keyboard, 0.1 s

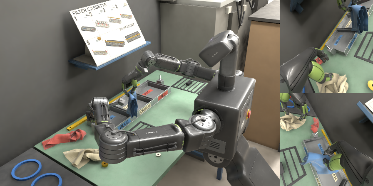R -86 725 1323, 0 100 0, -100 0 3, 0, tips 15 44 122, 23 57 124, 7 56 124, -10 43 56, -22 42 51. L -227 771 1101, -3 100 8, 40 8 -91, 45, tips 15 -17 124, 24 -77 126, 6 -77 125, -10 -41 66, -22 -39 60. Base. Camera 915, -2 48 88, 100 5 0

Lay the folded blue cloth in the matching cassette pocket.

B 6 6 0.0
